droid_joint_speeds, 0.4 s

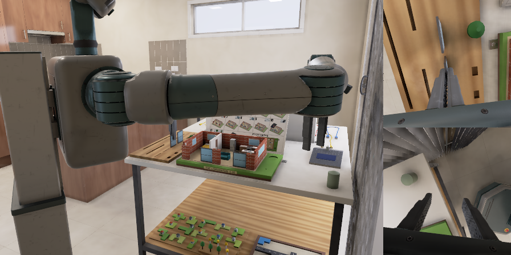R joints 92 38 -84 79 -90 97 -52, 704 -279 178, 0 0 -100, -100 -7 0, 66. L joints 75 70 -83 106 -97 85 70, 534 460 52, 0 0 -100, 56 -83 0, 3. Torso joints 686. Base. Camera -97 -874 478, 47 85 -25, 87 -49 -2

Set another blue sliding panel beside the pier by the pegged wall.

[0.00, 0.00, 0.00, 0.00, 0.00, 0.00, 0.00, 0.49, 0.02, 0.00, 0.02, 0.00, 0.02, 0.03, 0.00, 1.00, 0.000, 0.000, 0.000, 0.000]
